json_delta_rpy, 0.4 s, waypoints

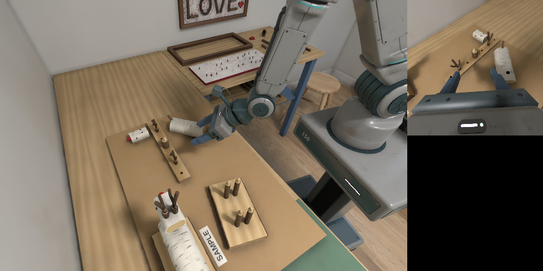R 512 -173 131, 65 -38 -66, -51 -86 0, 72. Camera 656 283 619, -23 -65 -72, -94 33 1

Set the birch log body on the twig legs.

{"arm": {"position": {"x": -17.3, "y": -110.3, "z": -38.2}, "rotation": {"roll": -1.1, "pitch": -1.3, "yaw": -3.9}}}
